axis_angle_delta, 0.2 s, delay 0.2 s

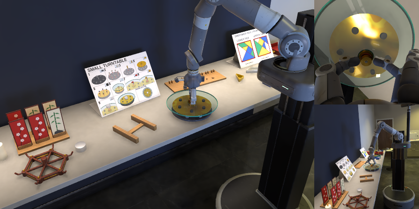R 280 -430 80, -2 -6 -100, -44 -90 6, 34, tips 0 -30 158, 30 119 162, 0 28 160, -30 123 158. Base. Camera 1101 822 972, -36 -77 -53, -89 45 -4

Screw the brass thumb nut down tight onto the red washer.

position: 0.2 0.0 0.0; rotation: 0.00 0.00 1.00 50.1; thumb: 0.0 0.0 0.0; index: 0.0 0.2 -0.2; middle: 0.0 0.0 0.0; ring: 0.0 0.2 -0.2
base: 0.0 0.0 0.0
